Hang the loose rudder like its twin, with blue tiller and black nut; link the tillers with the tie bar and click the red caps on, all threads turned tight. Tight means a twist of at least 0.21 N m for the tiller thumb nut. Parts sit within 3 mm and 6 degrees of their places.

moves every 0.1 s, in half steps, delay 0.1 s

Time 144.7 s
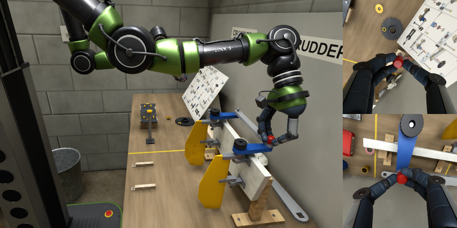C525 R568568366496600505462494592006t500489643i512511645m488513645e477515376 L517566503531595505574472561008t500512645i512485646m488489646e405545484

R494488500
R494488500
hold
hold
hold
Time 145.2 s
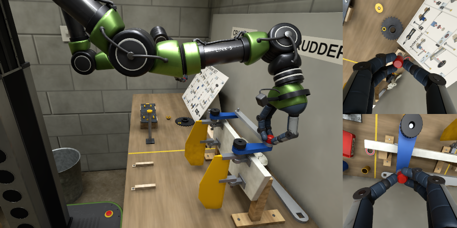C525 R567567366495600505462494592007t500489643i512511646m488514646e476516376 L517566503531595505574473561008t500512645i512485646m488489646e404545484

Rt500522488i500482491m500480491
R498492501t500508497i500494498m500493498
Rt500499500i500501500m500501500
R498488501t500498500i500502500m500502500
R496474501t500497500i500503500m500503500
R497454497499500498500t500497499i500503499m500504499 Li500520491
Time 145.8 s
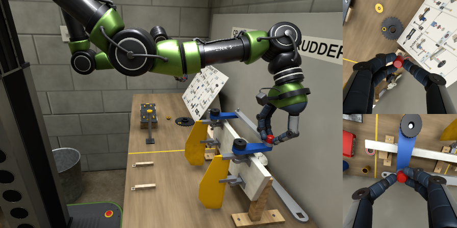C525 R567566366495600505462494592011t500486644i512514647m488516646e476515376 L517566503531595505574472561008t500512645i512485646m488489646e404545484

R496436489498500488500t500492501i500507500m500506500
R493428477495500478500m500505500
R489422466494500468500m500503501
R486418456492502463500t500497501i500503500
R484418450492502461500
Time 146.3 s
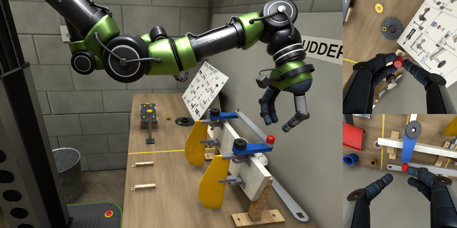C525 R567554363506600503461500592026t500478645i512521646m488522646e473519375 L517566503531595505574473561008t500513645i512486646m488489646e404545484

R486420450492502461500
R488430456494502466500
R491444465494500475500t500499500
R493466477497500484500
hold
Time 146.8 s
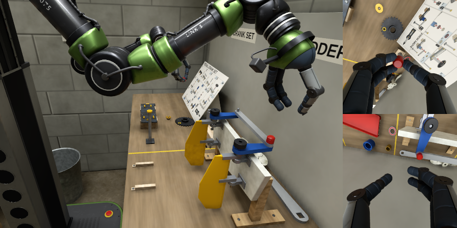C525 R565537352533594498464515592029t500477645i512522646m488522647e464526372 L517566503531595505574472561008t500513645i512486646m488489646e404545484

R497494497
hold
hold
R496502501 L498504501
R496516501e503516501 L498516501e502518499
R496536501e503534501 L498536501e502536499
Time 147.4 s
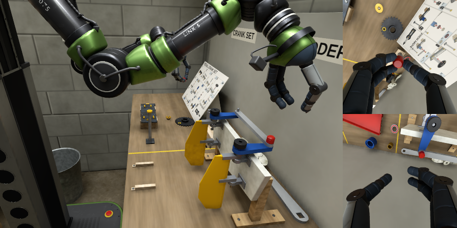C525 R565536351535594498465516592029t500476645i512522646m488522647e463527371 L517566503531595505574472561008t500513645i512486646m488489646e404545484

R498554501e503550501 L496552501e502550499
R498560501e501554502 L498560501e500554500
R498558501e500552500 L498560501e500554500
R498550501e503550501 L498552501e502552499
R498532501e506540500 L497534499t500483493e506546500
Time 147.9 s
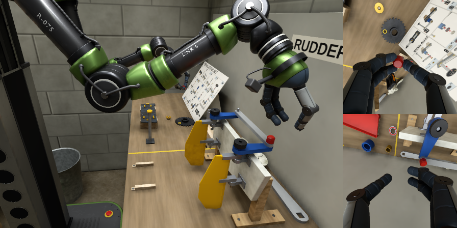C525 R565548351535594498464516592029t500476645i512522646m488522647e463537371 L517578503531595505574472561008t500513645i512486646m488489646e404554484

hold
hold
L498498501
hold
hold
R493498490502510499500 L515492481500502500500
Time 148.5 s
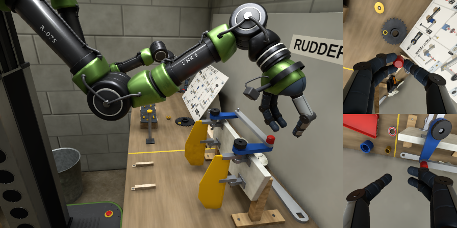C525 R565551351535594498465516592029t500476645i512522646m488522647e464542371 L517581503531595505574472561008t500513645i512486646m488490645e404560484

R490496480504518501500 L533486458497504499500
R490494474504524501500 L557474429494508502500
R490496474504524501500 L569470413493510504500
R492496482 L577462400494512506500
R495498491502508499500 L578460395496512508500
